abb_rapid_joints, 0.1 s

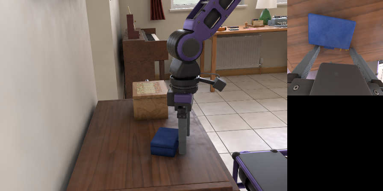R joints -14 45 -1 92 0 43 30, 550 121 778, 0 -1 -100, -29 -96 1, 80. Torso joints 47. Camera 664 710 1115, -2 -94 -33, -100 4 -5
MoveAbsJ [-13.6,45.4,-0.8,92.0,0.3,42.9,29.6], vmax, fine, tool0;
g_MoveTo 79.9;
Set_torso [47.3];

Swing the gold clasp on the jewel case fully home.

MoveAbsJ [-13.9,45.5,-0.8,91.6,0.3,43.2,29.9], vmax, fine, tool0;
